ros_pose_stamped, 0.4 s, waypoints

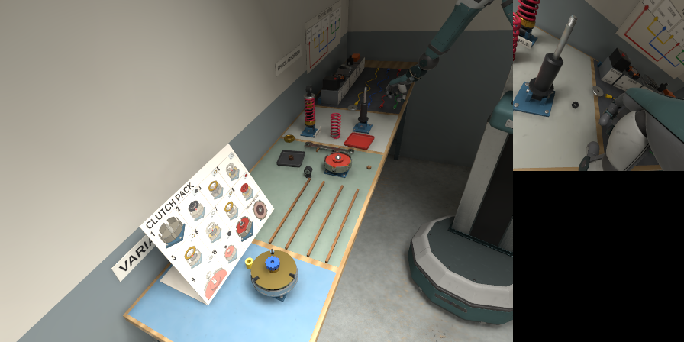R -21 -509 123, 5 -3 -100, -26 -96 1, 18, tips 17 23 106, 17 70 108, 6 43 74. Base. Camera 1379 38 809, -53 -61 -59, -68 72 -13
pose: {position: {x: -0.0205, y: -0.5094, z: 0.1227}, orientation: {x: 0.991, y: -0.133, z: 0.028, w: 0.011}}
gripper: {position: 0.0185}
thumb: {thumb_x: 0.0170, thumb_y: 0.0232, thumb_z: 0.1060}
index: {index_x: 0.0170, index_y: 0.0701, index_z: 0.1077}
middle: {middle_x: 0.0064, middle_y: 0.0433, middle_z: 0.0741}
base: {forward: 0.0000, left: 0.0000, turn_left: 0.000}

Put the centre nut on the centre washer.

pose: {position: {x: -0.0035, y: -0.6419, z: 0.0386}, orientation: {x: 0.998, y: -0.060, z: 0.000, w: 0.020}}
gripper: {position: 0.0183}
thumb: {thumb_x: 0.0169, thumb_y: 0.0231, thumb_z: 0.1062}
index: {index_x: 0.0168, index_y: 0.0706, index_z: 0.1075}
middle: {middle_x: 0.0065, middle_y: 0.0436, middle_z: 0.0736}
base: {forward: 0.0000, left: 0.0000, turn_left: -0.001}
